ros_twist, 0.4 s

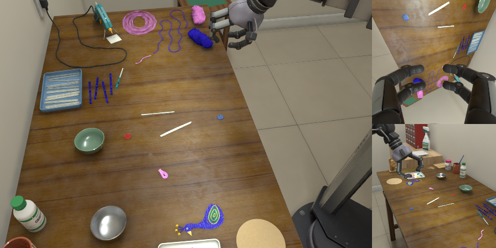R 147 -660 999, 7 -52 -85, 65 -62 44, 32, tips 18 -25 131, 18 24 131, -18 24 131, -18 -24 131. Camera 822 -301 1521, -52 -37 -77, -59 81 1

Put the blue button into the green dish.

twist: {linear: {x: 0.105, y: 0.049, z: 0.035}, angular: {x: -0.40, y: 0.87, z: 1.46}}
gripper: {position: 0.033}
thumb: {thumb_x: 0.000, thumb_y: 0.000, thumb_z: 0.000}
index: {index_x: 0.000, index_y: 0.000, index_z: 0.000}
middle: {middle_x: 0.000, middle_y: 0.000, middle_z: 0.000}
ring: {ring_x: 0.000, ring_y: 0.000, ring_z: 0.000}
